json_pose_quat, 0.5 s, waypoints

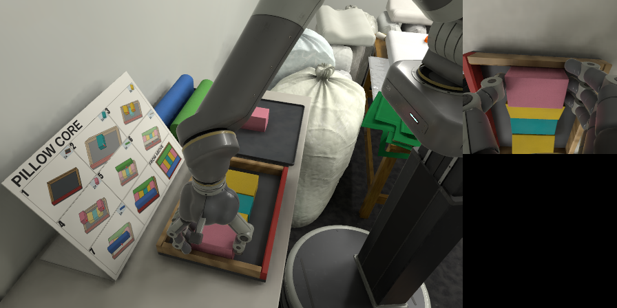R 605 227 971, 1 0 -100, 95 -32 1, 89, tips 0 -61 176, 30 46 177, 0 52 178, -30 52 179. Base. Camera 597 624 1572, -6 -74 -66, -100 7 2
{"arm": {"position": [0.605, 0.227, 0.971], "rotation": [0.002, 0.812, 0.584, 0.003], "gripper": 0.089, "thumb": [0.000, -0.061, 0.176], "index": [0.030, 0.046, 0.177], "middle": [0.000, 0.052, 0.178], "ring": [-0.030, 0.052, 0.179]}, "base": [0.000, 0.000, 0.000]}

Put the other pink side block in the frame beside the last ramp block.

{"arm": {"position": [0.599, 0.207, 1.013], "rotation": [-0.001, 0.814, 0.581, 0.000], "gripper": 0.147, "thumb": [0.000, -0.088, 0.176], "index": [0.030, 0.086, 0.178], "middle": [0.000, 0.084, 0.178], "ring": [-0.030, 0.086, 0.178]}}
